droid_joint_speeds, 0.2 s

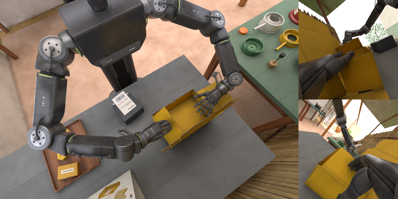R joints 58 43 -71 101 111 -48 -54, 459 -25 115, -1 37 -93, -2 93 37, 81, tips 13 -10 104, 17 86 105, 3 84 105, -11 88 102, -24 87 86. L joints 37 59 -60 76 151 -66 -90, 449 234 36, -14 -63 -77, -32 76 -56, 40, tips 58 -74 72, 29 -122 79, 5 -131 83, -19 -123 80, -43 -105 67. Torso joints 708. Base. Camera 577 -101 800, -35 15 -92, 53 85 -6

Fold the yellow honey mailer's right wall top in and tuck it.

[0.00, -0.20, -0.22, -0.16, -0.09, 0.19, -0.05, 0.03, 0.001, 0.009, 0.004, 0.002, -0.017, 0.008, 0.000, -0.012, -0.004, 0.000, -0.008, 0.000, 0.000, -0.002, 0.003, 0.00, 0.00, 0.00, 0.01, 0.00, 0.00, 0.00, 0.47, 0.000, 0.000, 0.000, 0.000, 0.000, 0.000, 0.000, 0.000, 0.000, 0.000, 0.000, 0.000, 0.000, 0.000, 0.000, 0.000, 0.000, 0.000, 0.00]
